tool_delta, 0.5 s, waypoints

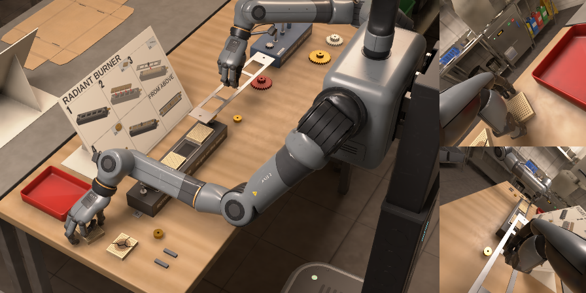R 46 1328 1702, 0 100 0, -52 0 -85, 6, tips 17 35 123, 24 58 125, 6 57 124, -14 43 56. L -352 1440 1205, -1 100 0, 75 0 67, 66, tips 16 -5 123, 27 -88 125, 6 -88 124, -13 -41 66. Camera 2277, 0 69 73, 100 0 0

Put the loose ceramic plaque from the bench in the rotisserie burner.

R501500498500500500494t503529487i499484493m500484490r500500500 L499500500500500500491t500495500i500503500m500505500r500500500
